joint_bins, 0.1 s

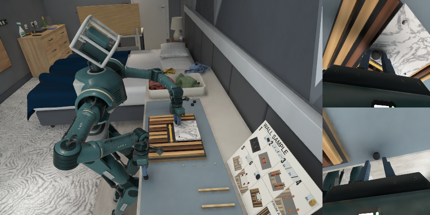R joints 68 98 -87 136 78 -75 -139, 264 -368 70, 0 0 -100, -1 -100 0, 35. L joints 76 13 -84 86 -104 92 97, 458 -1 76, 0 0 -100, 41 -91 0, 32. Torso joints 376. Base. Camera 358 -1075 858, 0 85 -53, 100 -4 -5

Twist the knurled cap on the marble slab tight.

128 128 128 128 128 128 128 81 128 128 128 128 128 128 130 2 128 128 128 128
